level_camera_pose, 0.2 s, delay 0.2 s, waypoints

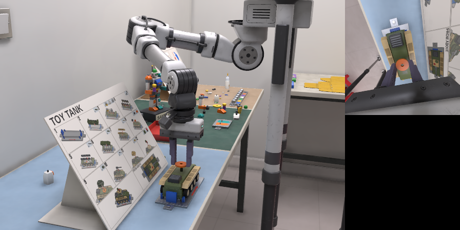R 27 434 1026, 0 100 0, -95 0 31, 33. Base. Camera 520, 0 28 96, 100 -1 0
R507609507500600500405500531033 B500500500

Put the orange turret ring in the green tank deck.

R507611507500600500405500531029 B500499501
